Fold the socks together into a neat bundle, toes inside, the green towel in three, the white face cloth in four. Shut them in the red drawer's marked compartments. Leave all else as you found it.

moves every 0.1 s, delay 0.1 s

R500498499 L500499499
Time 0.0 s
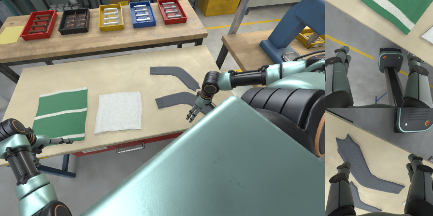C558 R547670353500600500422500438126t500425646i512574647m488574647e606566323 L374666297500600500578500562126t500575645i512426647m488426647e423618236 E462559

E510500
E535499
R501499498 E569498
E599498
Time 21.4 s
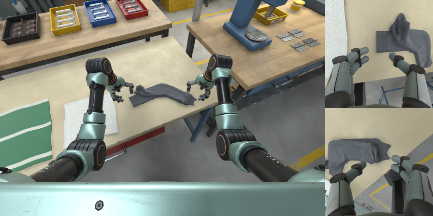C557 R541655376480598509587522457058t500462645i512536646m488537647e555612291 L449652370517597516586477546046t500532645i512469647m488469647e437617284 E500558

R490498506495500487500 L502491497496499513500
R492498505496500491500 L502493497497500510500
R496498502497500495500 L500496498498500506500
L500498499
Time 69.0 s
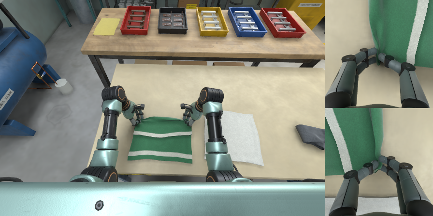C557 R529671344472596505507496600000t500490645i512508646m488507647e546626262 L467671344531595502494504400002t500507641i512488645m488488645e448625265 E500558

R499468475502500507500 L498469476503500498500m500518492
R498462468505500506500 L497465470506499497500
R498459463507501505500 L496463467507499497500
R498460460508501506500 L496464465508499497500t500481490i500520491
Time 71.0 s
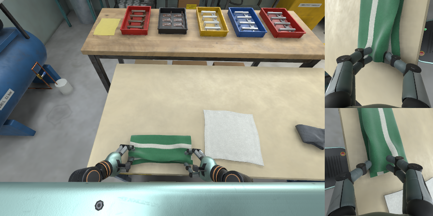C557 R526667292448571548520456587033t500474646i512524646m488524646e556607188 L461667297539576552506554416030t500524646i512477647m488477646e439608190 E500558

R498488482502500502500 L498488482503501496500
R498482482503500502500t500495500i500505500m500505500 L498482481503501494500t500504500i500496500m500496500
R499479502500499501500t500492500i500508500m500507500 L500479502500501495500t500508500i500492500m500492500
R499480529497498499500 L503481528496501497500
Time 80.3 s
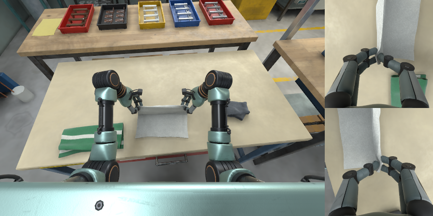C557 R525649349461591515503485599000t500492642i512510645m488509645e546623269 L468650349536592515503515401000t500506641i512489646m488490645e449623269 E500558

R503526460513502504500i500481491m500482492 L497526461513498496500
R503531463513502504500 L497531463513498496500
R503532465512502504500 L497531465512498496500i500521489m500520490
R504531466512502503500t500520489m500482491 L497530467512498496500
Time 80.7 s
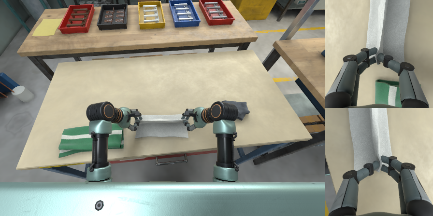C557 R526660335457585531507469595000t500493642i512510645m488509645e547628242 L468660334540586532507532405000t500505641i512489646m488490645e448628242 E500558

R504524472510502502500t500513493i500487494m500488494 L497523473510498497500t500489494i500515492m500513493
R503517479507501502500t500498500i500500499m500502499 L497517479507499498500t500504501i500501498m500500499
R503508487t500485503i500510500m500512501 L497508488t500517504i500490500m500489501
R503503493t500483504i500512501m500514502 L497504493502500500500t500519505i500487501m500487501
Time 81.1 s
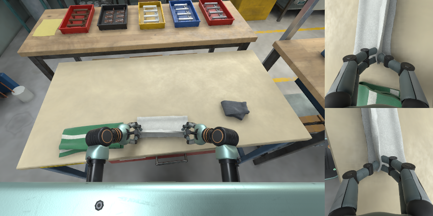C557 R526669325455579542510458590004t500490642i512512646m488511645e550626223 L467669325543580542511542410003t500508642i512489646m488489646e445626222 E500558

R501500495501500501500t500485503i500512501m500512502 L499500495t500516503i500488501m500488501
R500499495t500494501i500506501m500506501 L500500495t500506501i500494500m500494500
R500499494t500499500i500502500m500501500 L500499494m500498500
R499498492 L500498492
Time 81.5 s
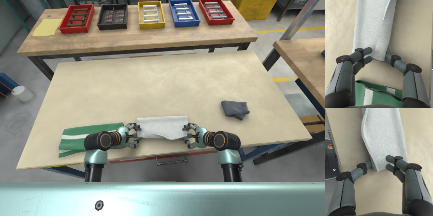C557 R527669323454578542511457590032t500475646i512523647m488523647e552625219 L467669323543579543511543410030t500524645i512477646m488477646e444625218 E500558

R499494486500500501500 L500494486500500499500
R500488480500499501500t500501500 L500488480500500498500
R501478483500497500500 L500478484498498497500
R502471495500495498500t500497500i500503500m500503500 L500471496494495496500t500504500i500496500m500496500
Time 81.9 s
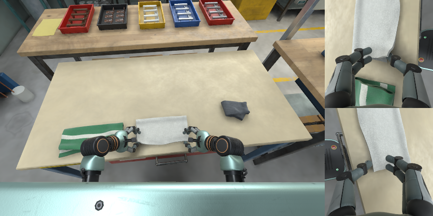C557 R527666316453578542510458590031t500476646i512523646m488523647e552623213 L467666316544579543511543410031t500524645i512477646m488476646e444623213 E500558

R504476518501488491500t500492500i500508500m500508500 L500477520487487495500t500512500i500488500m500489500
R506487539501481484500 L499488541479479494500m500489500
R507496551501476481500 L499495553475474494500
R507498553500474480500 L499497556474471495500
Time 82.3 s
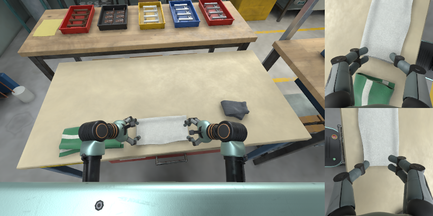C557 R529658326458584534486456589044t500469646i512530646m488530647e550626225 L466658327542584535534522409051t500535645i512467646m488467647e445626225 E500558

R507497549500474481500 L499497553476470497500
R507496548500473482500 L499496552477469498500
R508496546499473483500 L499496550478469499500
R507497547497473484500 L499497550479469501500
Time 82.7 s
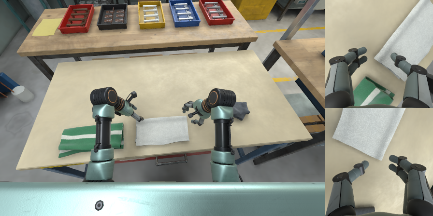C557 R532658346471593520443466575046t500468646i512531646m488531647e547627254 L466657348534592521570490429054t500536645i512465646m488465647e448627256 E500558

R506498546496474485500 L500498549481470504500
R506498544496475485500 L500497547483470507500
R506497540496476487500 L500497543486472508500
R506497537496477489500 L499497539488474508500
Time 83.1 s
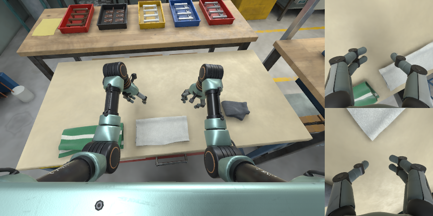C557 R535657364487599506415485550046t500468646i512531646m488531647e546619279 L465657367522597507593481469054t500536645i512465646m488465647e449617282 E500558

R505497531496481492500 L499498533490477506500
R504498523496486495500 L500498525493483504500
R502498513498492498500 L500498513496490502500
L500498504
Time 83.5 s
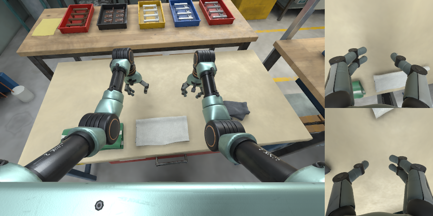C557 R537657376496600498404497527046t500468646i512531646m488531647e545607296 L465657380514599498599486499054t500536645i512465646m488465647e450603300 E500558

hold
hold
R500499499500500500500
hold
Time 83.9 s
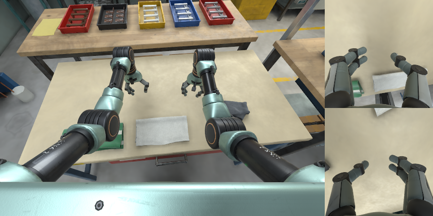C557 R537657376496600498404497526046t500468646i512531646m488531647e546605298 L465657381513599498599487501054t500536645i512465646m488465647e449601302 E500558

B498502502
B491507507
B480515516
B469524525
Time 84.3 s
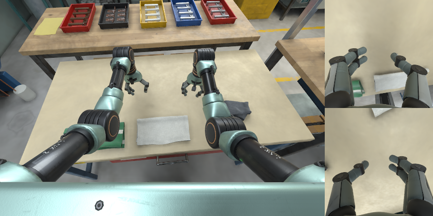C558 R536657376496600497404496526046t500468646i512531646m488531647e545605297 L464657380513599498599487501054t500536645i512465646m488465647e449600301 E500558

B460531533
B454535537
B449538541
B447540543
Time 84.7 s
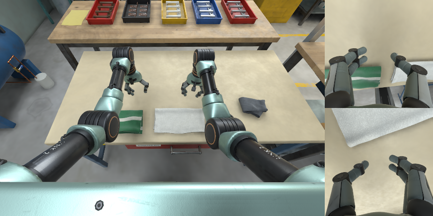C557 R537657376496600498404497526046t500468646i512531646m488531647e549605299 L465657380513599498599487501054t500536645i512465646m488465647e453601304 E500558

B450537541
R501499499 B455534537
B461529532
B471522524
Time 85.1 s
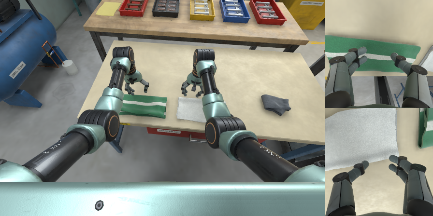C557 R537656377496600498404497526046t500468646i512531646m488531647e549605300 L465657381514599498599486501054t500536645i512465646m488465647e453601305 E500558

B481515517
hold
hold
hold
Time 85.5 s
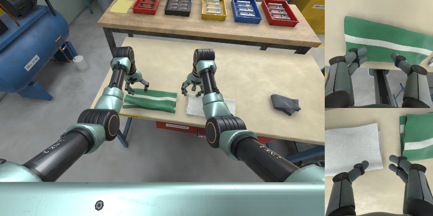C557 R538656377496600498404497526046t500468646i512531646m488531647e547605300 L465657382514599498599486501054t500536645i512465646m488465647e451600304 E500558

L501499499
hold
hold
hold
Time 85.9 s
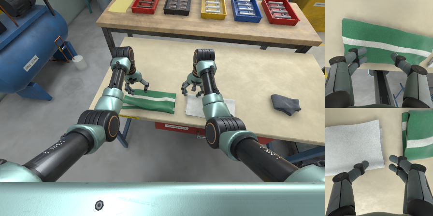C557 R537657376496600498404497526046t500468646i512531646m488531647e546605298 L465657380513599498599487501054t500536645i512465646m488465647e449601302 E500558

hold
hold
hold
hold
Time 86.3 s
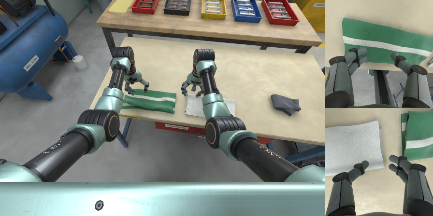C557 R537657376496600497404497526046t500468646i512531646m488531647e546605298 L465657381513599498599487501054t500536645i512465646m488465647e449601302 E500558

R498505496501499499500
R497516493501496498500
R496525490501495497500
R496528490501495497500
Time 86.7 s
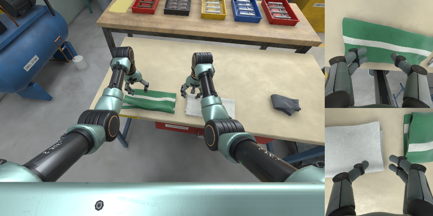C557 R536661375498600498403498523046t500468646i512531646m488531647e545606297 L465657381513599498599487501054t500536645i512465646m488465647e449601302 E500558

R495525491501495497500
R496519492501496497500
R498510495501497498500
R500506497
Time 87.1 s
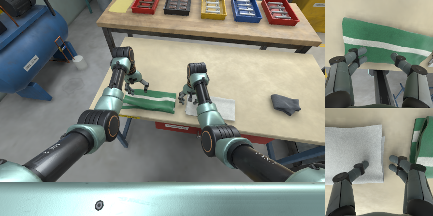C557 R535671372502600499401502517046t500468646i512531646m488531647e543609293 L465657381513599498599487501054t500536645i512465646m488465647e449601302 E500558

R500504499
hold
hold
Rt500501500i500499500m500499500
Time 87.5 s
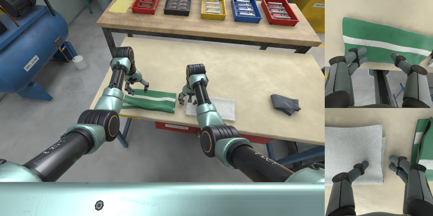C557 R535671372503600500401503516046t500468645i512531646m488531647e542609293 L465657381514599498599487501054t500536645i512465646m488465647e450601302 E500558

R501502498t500503500i500498500m500497500
R502502498t500511497i500491498m500491498
R503502498t500504500i500495500m500495500
R503502498t500501501i500500501m500499500
R504501497t500505500i500496500m500495500
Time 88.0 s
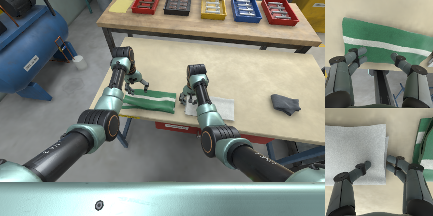C557 R536672372503600500401503516035t500474644i512525646m488525646e543609293 L465657381513599498599487501054t500536645i512465646m488465647e449601302 E500558

R505502497t500517495i500486496m500485496
R505503497t500527489i500477492m500477492
R504502498t500525489i500479492m500479492
R504500498t500517493i500485495m500485495
